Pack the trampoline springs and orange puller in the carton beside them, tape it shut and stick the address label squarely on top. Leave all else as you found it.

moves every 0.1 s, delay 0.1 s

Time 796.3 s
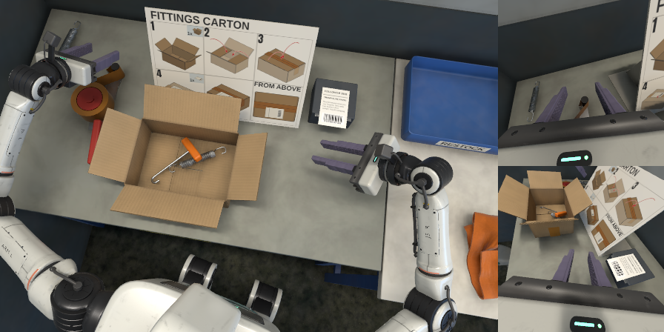C574 R543711320434564540552500586035e595706229 L399717398524564573595498470070e356697282

L453519524507484500500
L452518523507485500500
L451517521507487500500
L452516518506488500500
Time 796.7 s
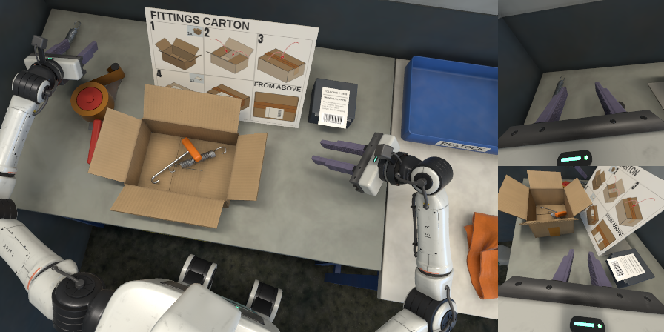C574 R543711320434564540552500586035e595706229 L375727410503555583600501496070e356701282

L460512513505490500500
L472508509503494500500
L485504505502497500500
hold
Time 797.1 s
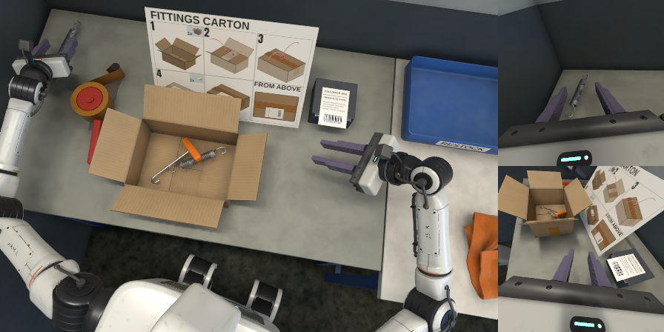C574 R543711320434564540552500586035e595706229 L361731415494551586600500507070e357703283

hold
hold
hold
L499505505
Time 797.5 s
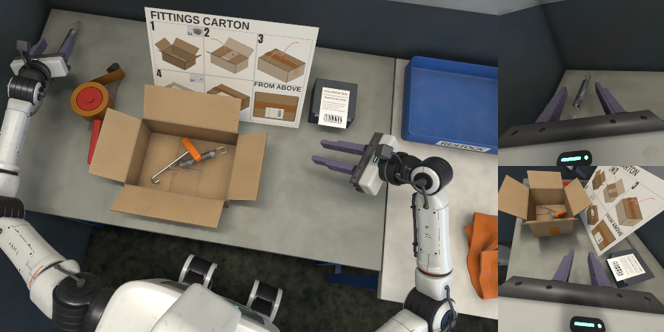C574 R543711320434564540552500586035e595706229 L359732416493550586600500508070e358703283

L498511510
L498518515
L498521517500501500500
L498521517
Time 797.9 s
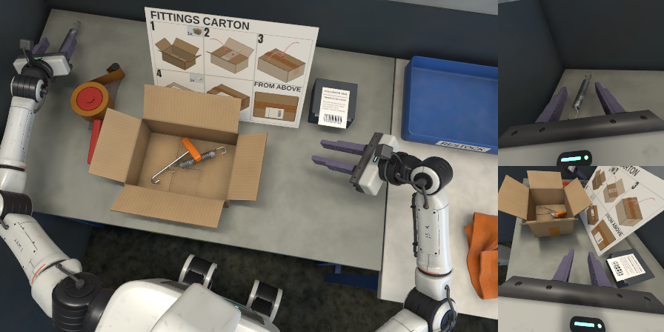C574 R543711320434564540552500586035e595706229 L359737421493550586600500508070e364707288

L498518514500500500460
L499513509500500500460
L499507505500500500460
L500503502
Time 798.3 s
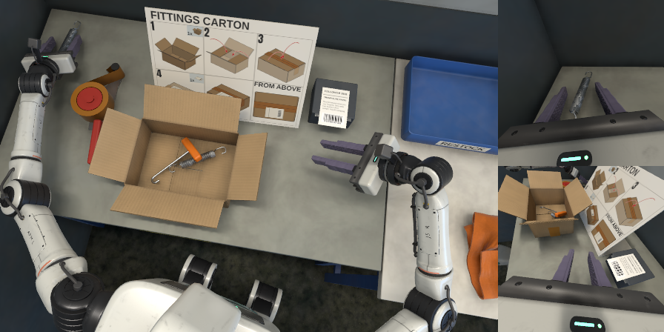C574 R543711320434564540552500586035e595706229 L358744426494550586600500507070e369709292

L500501501500499501472
hold
L500502500500500500490
L500501500500500499490
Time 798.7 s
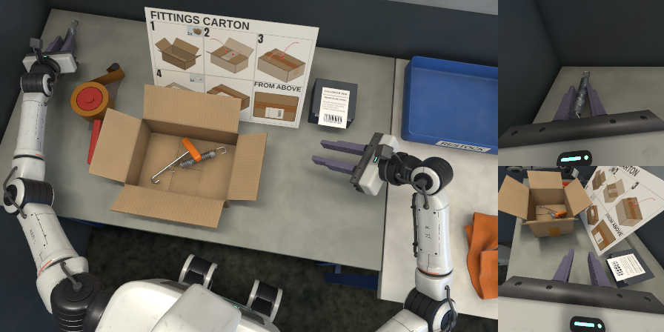C574 R543711320434564540552500586035e595706229 L358744426493550586600500508028e370709293

L499502499500500500490
L500502499499500500490
L500502500499500500490
L500502500
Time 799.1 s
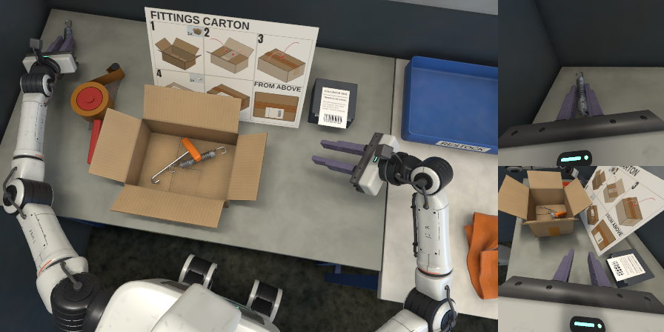C574 R543711320434564540552500586035e595706229 L358744426494550587600500507021e370709293

hold
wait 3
L500496500
L502489498500501500500
L514477486498507498500
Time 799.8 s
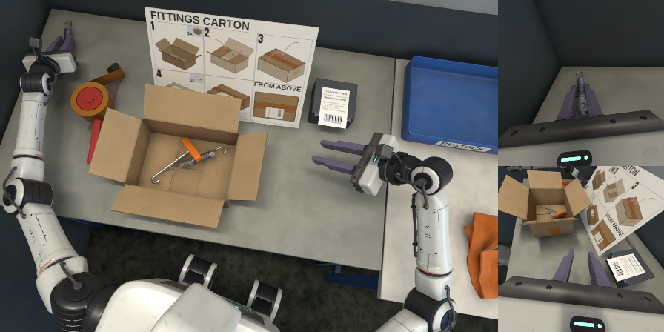C574 R543711320434564540552500586035e595706229 L359743426494550586600500507020e369708293

L527470473496513497500
L534467468495516497500
L537466469494517497500
L537465470494518497500
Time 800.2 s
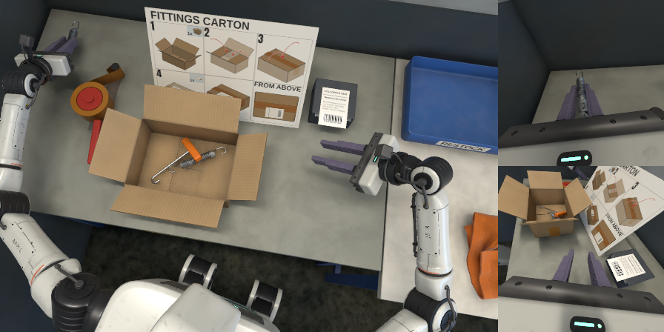C574 R542711320434564540552500586035e595706229 L370731415511555583599497489020e360704286

L537464471494518498500
L537465470494518499500
L537466469494518499500
L538467468495518499500
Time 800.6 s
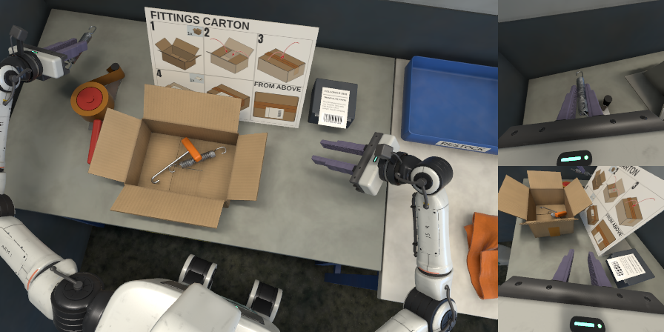C574 R543711320434564540552500586035e595706229 L385716402532562571593492464020e356697282

L538469466495518500500
L537471464495517501500
L537474462495517502500
L538478461495518502500
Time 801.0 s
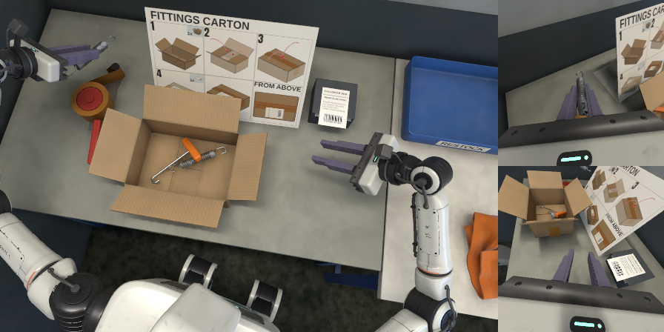C574 R543711320434564540552500586035e595706229 L401704387548568556581490443020e356694283

L539481459496518502500
L538485457497517503500
L537489456497517504500
L537493456497517504500
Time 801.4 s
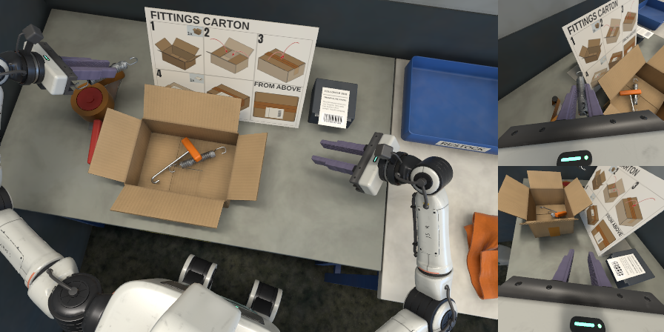C574 R543711320434564540552500586035e595706229 L417697368556573539565490425020e357692285

L536497455497516504500
L536500455498515504500
L535504455499515505500
L534507455499515505500
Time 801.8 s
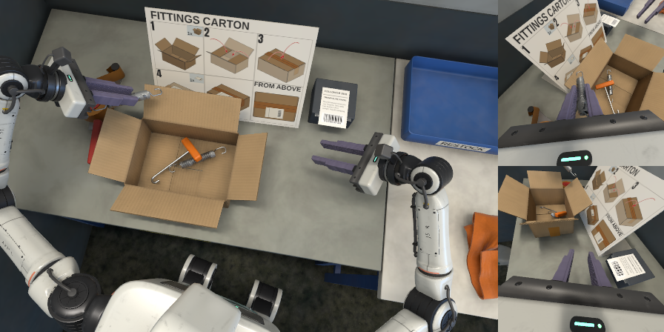C574 R543711320434564540552500586035e595706229 L435697346558579522544492411020e359692288

L533509455499515505500
L532512456500515506500
L532515457501514507500
L530517458501514507500
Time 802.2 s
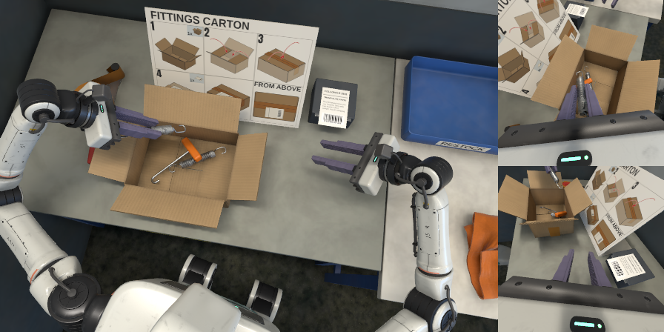C574 R543711320434564540552500586035e595706229 L447701329554583511527496404020e362693290

L526517460501513507500
L518514471501510505500
L511508484501506503500
L505503493
